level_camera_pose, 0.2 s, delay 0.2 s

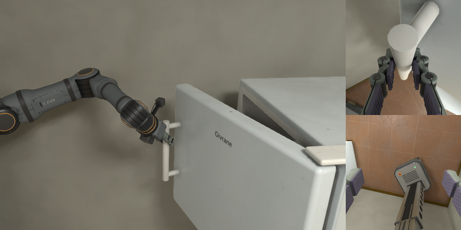R -830 416 394, 21 96 -20, -98 20 -7, 106. L -15 484 985, 38 67 64, 87 -1 -50, 21. Camera 1850, 1 37 93, 100 -2 0
R293604349521596480402520493106 L496621496538567564587499450021

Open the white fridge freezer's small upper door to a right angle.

R292604348521596480402520492106 L479621483539568562585500447011
